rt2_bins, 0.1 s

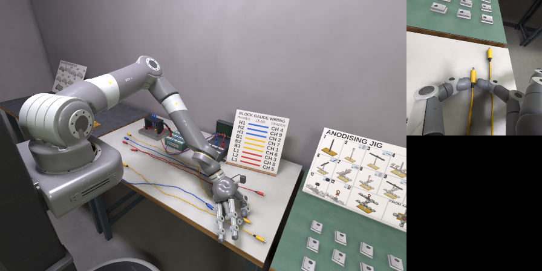R 439 -362 10, -4 -73 -68, -99 -9 15, 10, tips 0 -19 158, 30 124 158, 0 14 160, -30 125 157. Camera -100 -551 667, 70 52 -49, 61 -79 4

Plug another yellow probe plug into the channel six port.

0 128 128 128 128 128 128 252 128 130 128 128 128 128 128 127 128 128 128 128
